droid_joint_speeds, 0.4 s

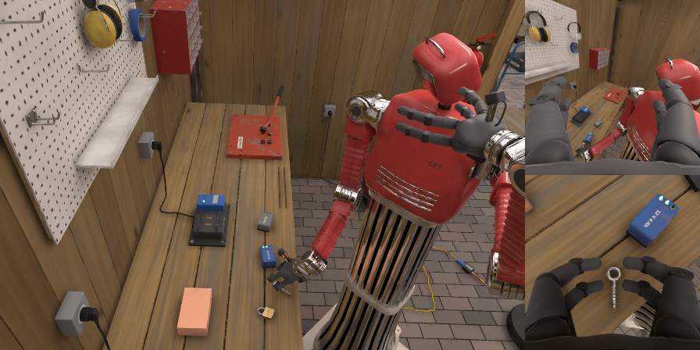R joints 4 -5 -16 82 141 93 9, 405 -241 61, 8 -57 -82, -99 -14 0, 26, tips 18 -21 131, 18 21 131, -18 21 131, -18 -21 131. L joints 80 20 -11 90 -50 89 -100, 373 91 910, -37 -93 -7, -93 36 11, 126, tips 18 74 147, 18 -74 147, -18 -74 147, -18 74 147. Torso joints 761. Camera 1105 326 1274, -56 -54 -63, -71 70 4

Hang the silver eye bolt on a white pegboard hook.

[0.02, -0.02, 0.02, -0.21, -0.01, -0.17, 0.13, 0.84, 0.000, 0.004, 0.000, 0.000, -0.006, 0.000, 0.000, -0.006, 0.000, 0.000, 0.006, 0.000, 0.00, 0.00, 0.00, 0.00, 0.00, 0.00, 0.00, 0.00, 0.000, 0.000, 0.000, 0.000, 0.000, 0.000, 0.000, 0.000, 0.000, 0.000, 0.000, 0.000, 0.000]
